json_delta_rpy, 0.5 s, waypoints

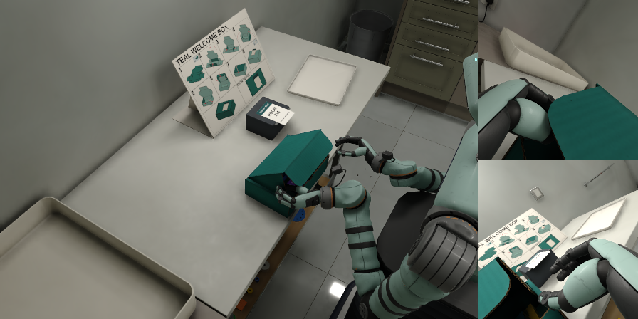R 405 -117 950, 88 46 -12, 47 -88 0, 26, tips 12 20 105, 18 59 106, 3 59 105. L 472 126 950, 98 -13 -16, -13 -99 1, 0, tips 13 -33 104, 18 -43 105, 4 -44 105. Base. Camera 151 792 1860, 39 -56 -73, -82 -57 0

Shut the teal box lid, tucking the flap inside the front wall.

{"right": {"position": {"x": 62.7, "y": -46.1, "z": 41.6}, "rotation": {"roll": -4.9, "pitch": 7.6, "yaw": 12.5}, "grip": 0.67, "thumb": {"thumb_x": 0.0, "thumb_y": -14.0, "thumb_z": 0.0}, "index": {"index_x": 0.0, "index_y": 14.0, "index_z": 0.0}, "middle": {"middle_x": 0.0, "middle_y": 14.0, "middle_z": 0.0}}, "left": {"position": {"x": 1.1, "y": -3.1, "z": -2.0}, "rotation": {"roll": 0.3, "pitch": 0.6, "yaw": -0.3}, "thumb": {"thumb_x": 1.9, "thumb_y": -18.1, "thumb_z": -8.0}, "index": {"index_x": -1.3, "index_y": 10.1, "index_z": -4.5}, "middle": {"middle_x": 0.0, "middle_y": 7.9, "middle_z": -5.0}}}
